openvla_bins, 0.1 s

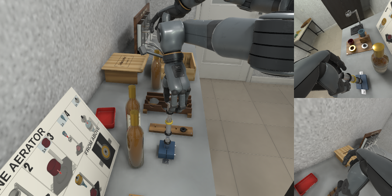R 36 -245 811, -39 84 36, -37 -51 78, 28, tips 17 16 108, 27 77 109, 6 44 75, -13 40 67. L 77 19 679, -7 74 67, -35 -65 68, 33, tips 17 -22 124, 26 -71 125, 6 -72 125, -13 -40 67. Camera 616, 1 -84 -54

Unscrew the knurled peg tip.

128 128 128 128 128 128 75 128 128 128 128 128 128 128 128 128 128 128 128 128 128 128 128 128 128 78 128 126 127 128 131 128 128 131 128 128 128 128
